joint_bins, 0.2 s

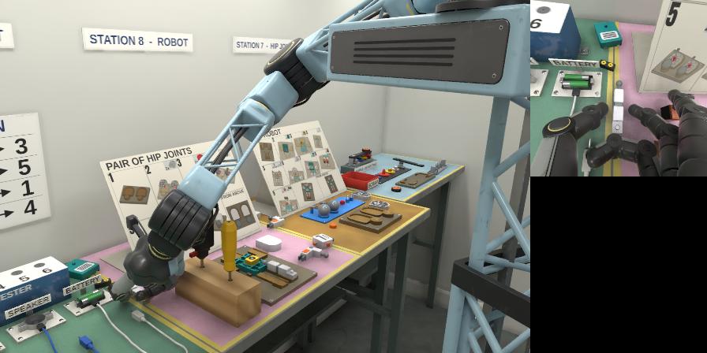R joints -7 109 52 105 20 -80 27, 483 483 25, 62 20 -76, 37 -93 6, 33, tips 0 -29 176, 30 90 178, 0 27 178, -30 -25 119. Torso joints 821. Camera -384 599 510, 87 -42 -27, -43 -90 1

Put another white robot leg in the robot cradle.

128 128 128 128 128 128 128 24 128 138 128 128 128 128 128 122 129 128 128 128 128
